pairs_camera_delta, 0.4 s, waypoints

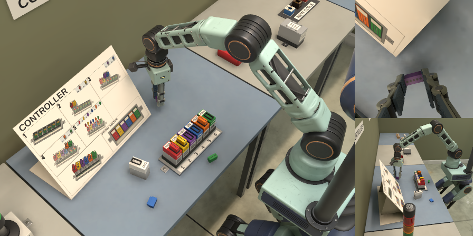R -69 -75 1475, -1 61 79, -39 -73 56, 30. Base. Camera 1167, 0 -62 -79

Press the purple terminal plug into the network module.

position x=+51 y=+33 z=-111 rotation rx=-0.2 ry=-8.9 rz=-11.9 grip=-30
